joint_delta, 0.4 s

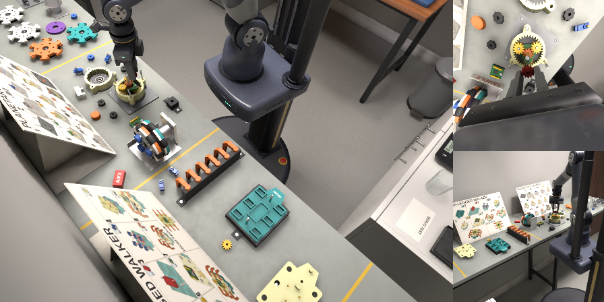R joints 16 23 103 0 54 20, 414 -101 984, 0 0 -100, -59 -81 0, 25. Torso joints 528. Base. Camera 627 627 1669, -35 -41 -84, -81 58 6

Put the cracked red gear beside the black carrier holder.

R457491526499483473475 B500500500
